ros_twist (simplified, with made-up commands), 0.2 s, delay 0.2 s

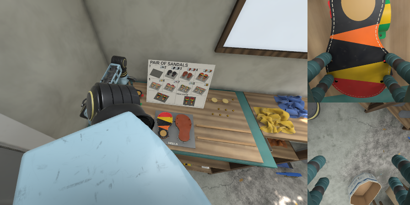R 362 -314 963, 26 0 -96, 96 0 26, 92, tips 18 -54 131, 19 54 131, -19 54 131, -19 -54 131. L 161 652 950, 0 1 -100, -73 -69 -1, 74, tips 18 44 131, 19 -46 131, -19 -46 131, -19 46 131. Base. Head 63 53. Camera 84 67 1531, 27 54 -80, 89 -45 0

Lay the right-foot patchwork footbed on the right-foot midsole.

right_twist: {linear: {x: 0.000, y: 0.000, z: 0.000}, angular: {x: 0.00, y: 0.00, z: 0.00}}
right_gripper: {position: 0.092}
right_thumb: {thumb_x: 0.000, thumb_y: 0.000, thumb_z: 0.000}
right_index: {index_x: 0.000, index_y: 0.000, index_z: 0.000}
right_middle: {middle_x: 0.000, middle_y: 0.000, middle_z: 0.000}
right_ring: {ring_x: 0.000, ring_y: 0.000, ring_z: 0.000}
left_twist: {linear: {x: 0.051, y: -0.129, z: -0.001}, angular: {x: -0.01, y: 0.02, z: -0.48}}
left_gripper: {position: 0.059}
left_thumb: {thumb_x: 0.000, thumb_y: 0.000, thumb_z: 0.000}
left_index: {index_x: 0.000, index_y: 0.000, index_z: 0.000}
left_middle: {middle_x: 0.000, middle_y: 0.000, middle_z: 0.000}
left_ring: {ring_x: 0.000, ring_y: 0.000, ring_z: 0.000}
cmd_vel: {linear: {x: 0.000, y: 0.000}, angular: {z: 0.00}}
head: {pan: 0.00, tilt: 0.00}
